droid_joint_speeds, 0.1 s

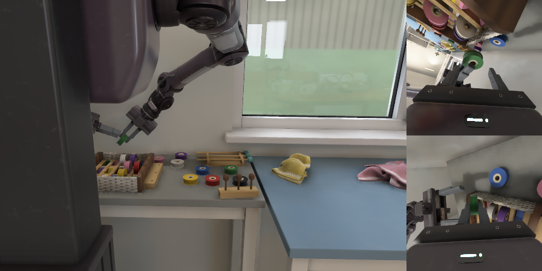R joints 76 18 -106 65 -30 24 -34, 567 67 114, 1 70 -71, -1 -71 -70, 17. L joints 54 47 -84 75 -21 36 67, 571 102 127, 23 -89 -39, 86 38 -35, 68. Torso joints 799. Camera -468 -228 411, 96 0 -27, 0 -100 1

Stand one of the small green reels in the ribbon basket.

[0.22, 0.15, -0.09, 0.63, -0.39, -0.52, 0.25, 1.00, 0.38, -0.06, -0.12, 0.17, -0.53, -0.74, 0.19, 0.38, 0.000]
